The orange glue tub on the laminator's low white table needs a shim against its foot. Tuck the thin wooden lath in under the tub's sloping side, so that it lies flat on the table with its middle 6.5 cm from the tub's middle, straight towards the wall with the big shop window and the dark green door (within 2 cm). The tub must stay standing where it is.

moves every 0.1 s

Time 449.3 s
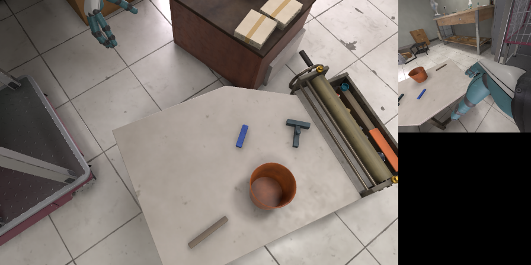C567 R448672401562574473459502409096t515488623i521606624m504606625r487607622e420543426

R499499500
Rm500498500
Ri498500500m500481499r500489501
Ri496500500m500456485r500458494
Ri495500500m502444462r502436467
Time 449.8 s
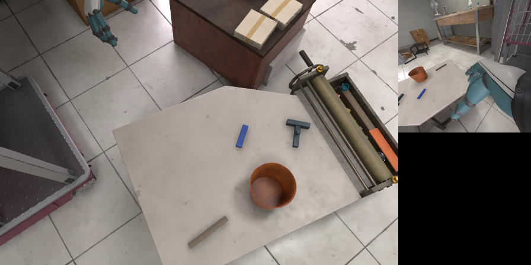C567 R448673401562574473459502409087t515488623i518605624m504574619r487580621e420543426

Ri496500500m502457456r503447447
Rm502480467r502475456
Rr501495477
Rm500498493r500499493
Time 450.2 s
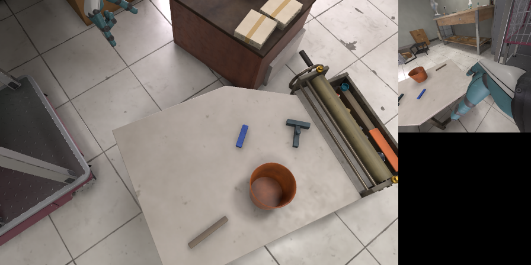C567 R448673401562574473459502409071t515488623i515605624m506543578r490539571e420543426

Rt500501501i500498501m500500495r500500495
R502500490500498500500t500512501i500483501r500501496
R506503475500495500500i500484501
R510507460500492501500t500514501i500487500
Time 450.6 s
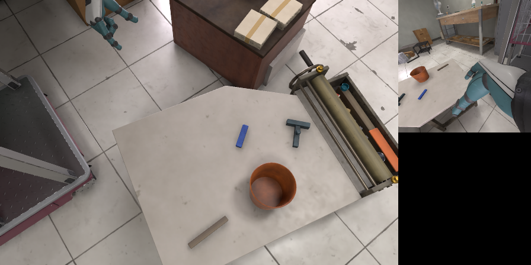C567 R450674394563574476463501407053t515498626i515590625m506543574r490540566e421543425

R512508453500490501500i500489500
R512509449500490501500t500505498i500487500
R512509449500490501500t500510499i500488500
R512509449499489501500t500512500i500495500
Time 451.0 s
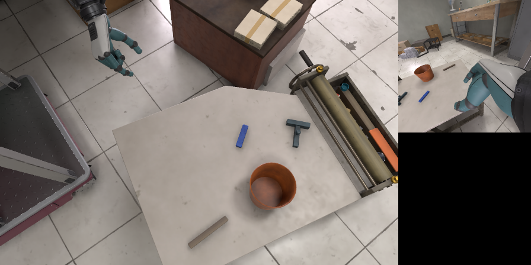C567 R456679373565575486478501402037t515508624i515576625m506543574r490540566e422547425

R512510449499489501500t500512500i500498500
R513510450500490501500i500491499m500500499r500500499e511527493
R514510449500490501500t500503500i500499500m500500501r501500500e519527484
R513510449499489501500t500504500i500495500m501500500r500500499e526527475
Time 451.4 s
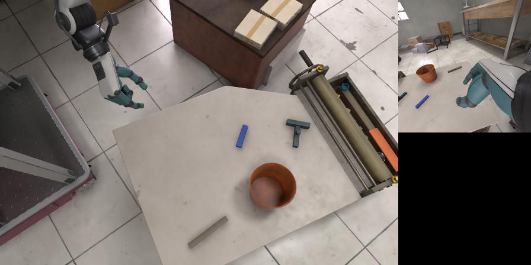C567 R462684352565576496493500400025t515517624i516572625m506543574r490540566e427559422

R513511451499489501500t500501500i500504500m500500501r500500501e530526468
R513512450500489501500e532526461
R513511451500489501500e530526458
R513512451500489501500e527526456
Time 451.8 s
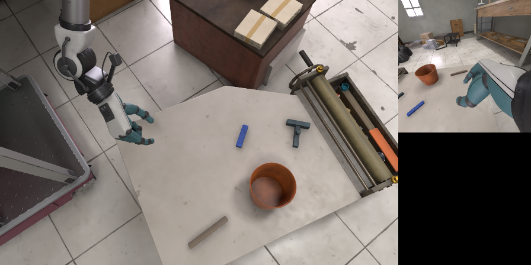C567 R468690330563577505510499400026t515519624i516575625m506543574r490540567e440570406

R514512452500489501500e524526455
R514512451500490501500e521526454
R514513450500489501500e518527452
R514514452500489501500e514527452
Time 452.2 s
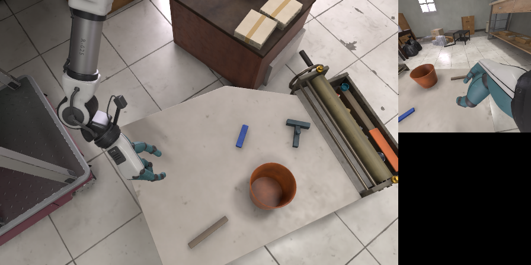C567 R475696310560579515526500403026t515519624i516575625m506543574r490540567e449581386

R514515451499489501500e511528451
R514515452499490500500e507527452
R515516453500490500500e504527452
R515518454500490501500e500527452
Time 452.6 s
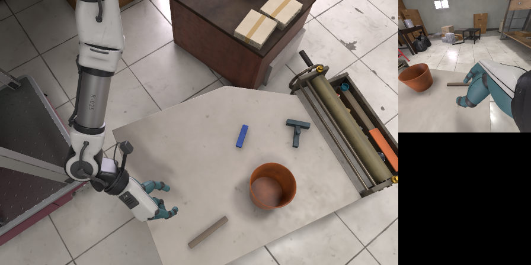C567 R481704289556579524540500409026t515519624i516575625m506543574r490540567e453593365

R515520454499490501500e498525448
R515522457499490501500e498516436
R516525458500490501500e496508425
R516526465500491501500e491507429
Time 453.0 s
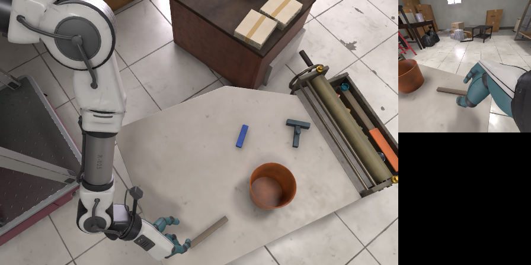C567 R488715271550580532554500416026t515519624i516575625m506543574r490540567e452600338

R513526473499492501500e486513445
R510523483499495500500e486514460
R507518493e489512475
R504511499500500500500
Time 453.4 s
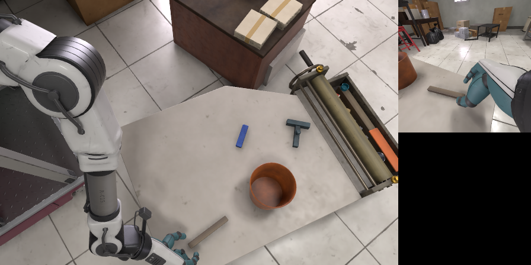C567 R492725266548581535559500419026t515519624i516575625m506543574r490540567e447605320

hold
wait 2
R500498500
hold
R499500500
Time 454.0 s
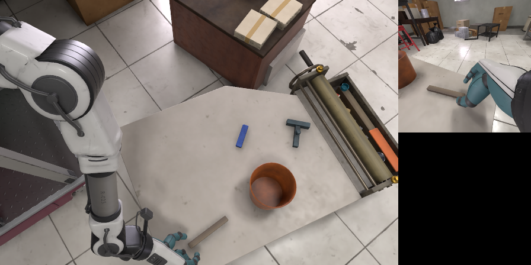C567 R493726265547581535559500419026t515519624i516575625m506543574r490540567e446606319

R501508503t500507499i500494499m500500499r500500499e495506492
R503516504t500503500i500497500m500501500e491510487
R502517503t500509499i500492499m500500499r500500498e490512488
R500513502t500498501i500502501m500500501r500500501e491510489
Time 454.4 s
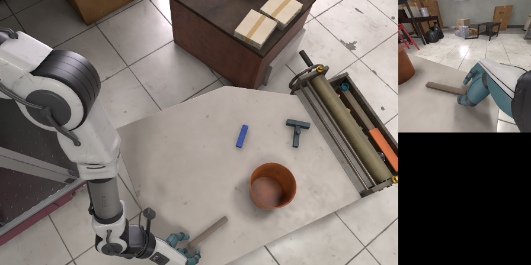C567 R494732267547581535559500419019t515523624i516571625m506544574r490540566e444609315

R499506501t500507499i500494499m500500499r500500499e494506492
R499501500t500496501i500502501m500500501r500500501
Ri499501500
Rt498494501i499503501m500500501
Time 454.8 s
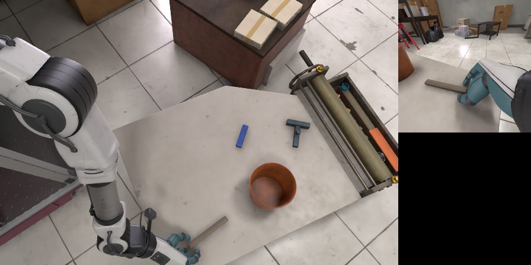C567 R494734267547581535559500419017t516524624i516570625m506543574r490540566e442610313

Rt498503500i499497500
R500499501t499505500
Ri500496500
R500499501t499505500i500496500
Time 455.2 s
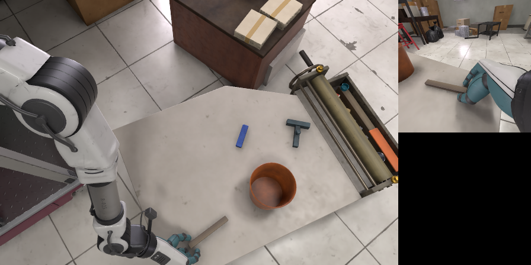C567 R494734267547581535559500419014t516527624i515568625m506543574r490540566e443610314

R500499501t499504500i500496500
Rt499504500i500495500
Rt499504500i500495500
Rt499505500i500495500
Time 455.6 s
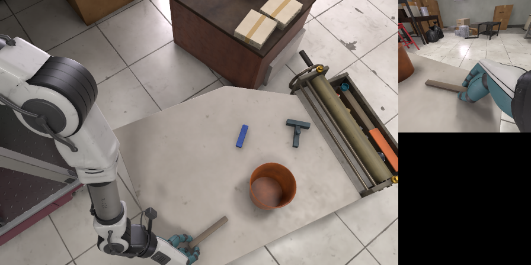C567 R494734267547581535559500419007t516531625i515564626m506543574r490540566e443610314

Rt499505500i500495500
Rt499505500i501495500
Rt499502499i500498499
Rt500514495i502487495m500500498r500500498
Rt501525489i504476489m500500497r500500497
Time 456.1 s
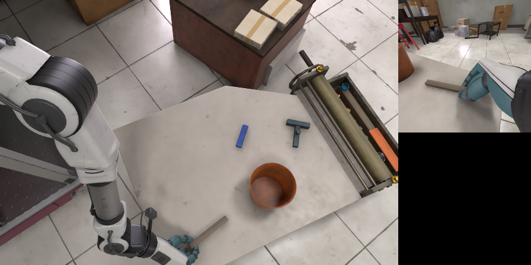C567 R494734267547581535559500419003t516534625i516561625m506543574r490540566e443610314

R500494501t502531486i505471486
R501488502t502526489i504475489m500500497r500500497
R504481506t502516494i500483493m500500497r500500497
R506478508t504512496i500487495m500500497
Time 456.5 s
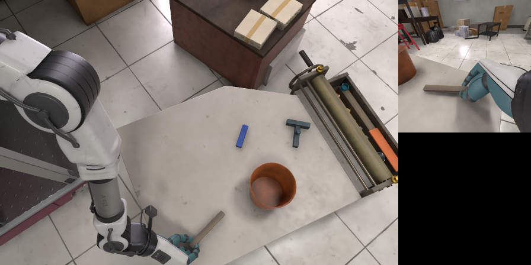C567 R495730268547581535559500419001t514535624i516560625m506544570r490540562e445606315

R503485505i502487496m500500497r500500497
R500494501m500500497
Rm500500497r500501497
hold
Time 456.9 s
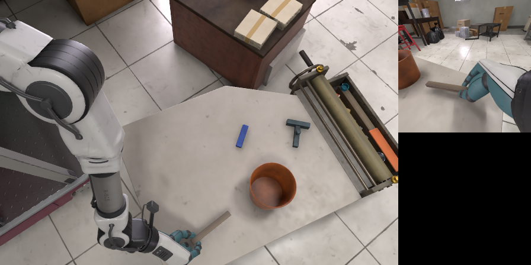C567 R496727269547581535559500419002t516535624i516561625m506544567r490540559e447603316

Rm500500497r500501498
hold
R500497500
R500496500m500501498r500501499
hold
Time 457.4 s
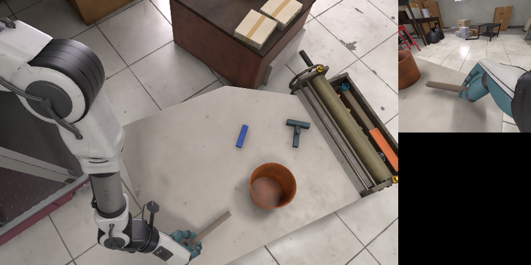C567 R496726269547581535559500419002t516535624i516561625m506544564r490542557e447602316

hold
R499498503
R497496514500500499500
R497494527
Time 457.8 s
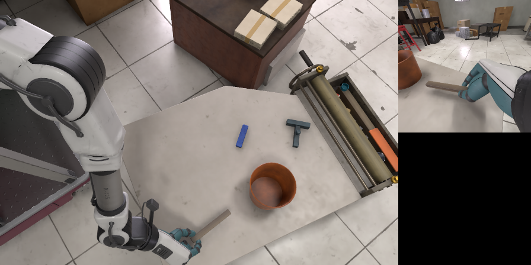C567 R496726272548581535559500419003t516535624i516561625m506545562r490542556e448601318

R503496539500501499500e510494529
R510498546501501499500e509496534
R515499550e508497535
R519501549501501499500
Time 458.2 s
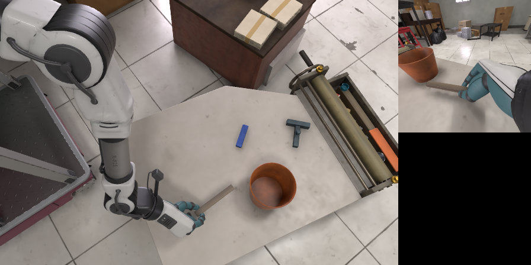C567 R499725290549580535558500419003t516535624i516561625m506545562r490542556e452599332

R522503546
R525505544
R527506538501501499500
R528508530
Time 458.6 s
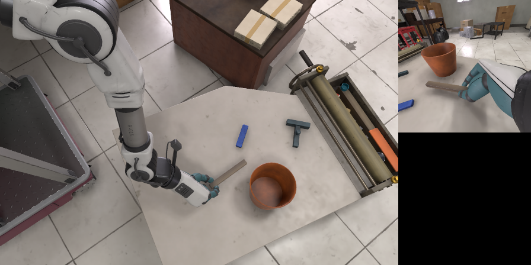C567 R510728309550579535557500418003t517535624i516561625m506545562r490542556e452600343

R530509518e493517509
R530510506
R523507495t502516495i503483494r500501500
R518504488t502519493i503480492
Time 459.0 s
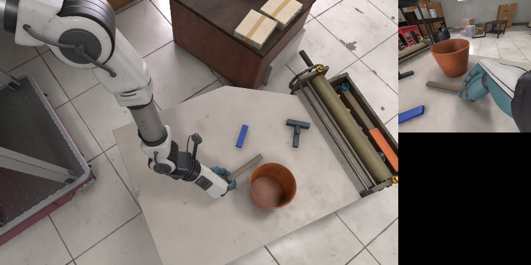C567 R522733313550579535557501418003t517535624i516560625m506545562r490542556e449607343

R513501486t503522492i504478491
R508500488t501514495i502485494r500500499
R504499492t501512496i502487495
R501498498i499486495
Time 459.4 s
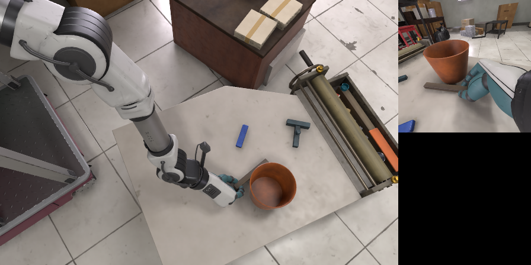C567 R526734308550579535557501418003t516535624i516560625m506545562r490543555e447610338

Rt502513496i501487496
hold
R499498500t501510497i501490497
R499499500t500503499i501496499
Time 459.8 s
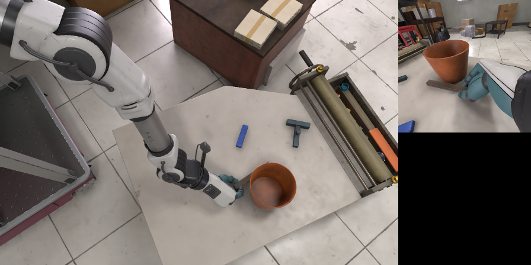C567 R527734308551579535557500418003t517535624i515560625m506545562r490543555e447610338

R499500500t499499500i500501500
Rt499497500i500503500
Rt500495500i500506500
Rt499485500i500515500m500499505r500498505
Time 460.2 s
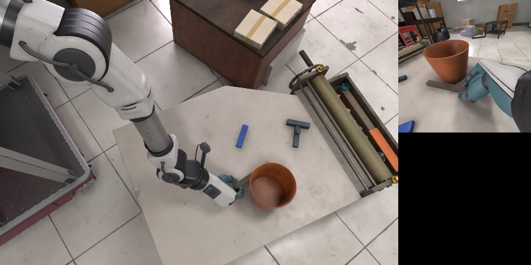C567 R527734308551579535557500418007t517532624i516562625m506545562r490543555e447611338

R499498500t499483500i500517500m500499504r500499506
R498491501t498484499i499517499m500499509r500500507
R497483501t498490499i499511499m500499507r500499506
R493472501t499500500i499499500m500500506
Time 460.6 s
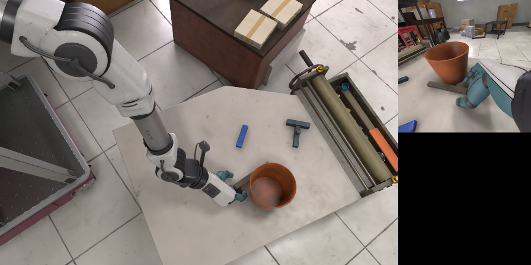C567 R526731308551579535557500418033t515514624i515581624m506543571r490542563e449607339

R486466502t500505501i500494501m500500503r500498503
R478462502i500493501e516459513
R471462500t500504500m500500501r500500501
R468465500i500498500
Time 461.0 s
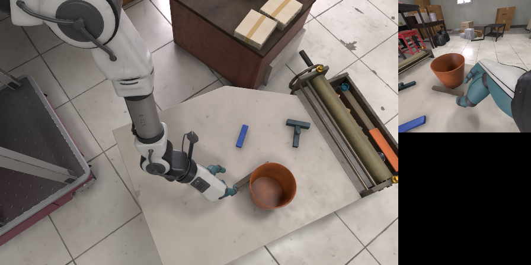C567 R517716309551579535557500418026t515518625i515575625m506543574r490540566e456589344

R469471499
R472476500
R478481500
R487488500
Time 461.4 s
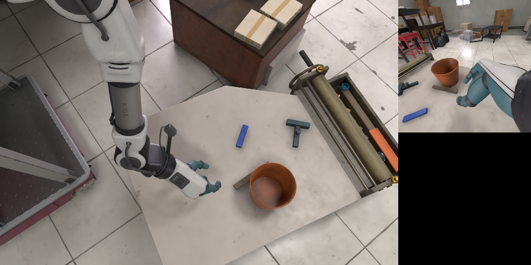C567 R506706309551579535557500418024t515519624i515574625m506543574r490540566e458579345

hold
hold
hold
hold
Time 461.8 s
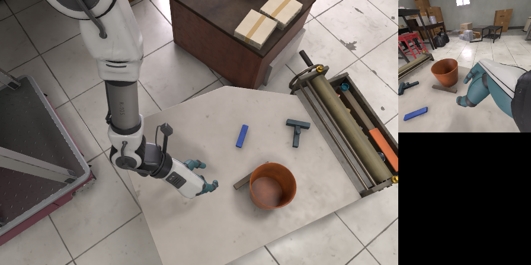C567 R505705309551579535557500418024t515519624i515574625m506543574r490540566e458578345

hold
hold
hold
hold
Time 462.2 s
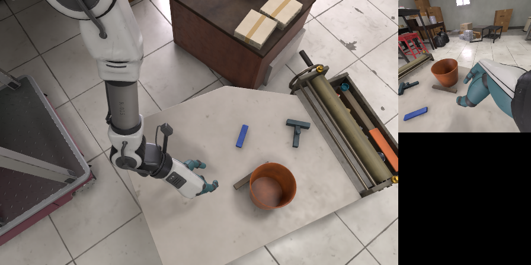C567 R505705308551579535557500418024t515519624i515574625m506543574r490540566e458578345

hold
hold
hold
R499498500
done
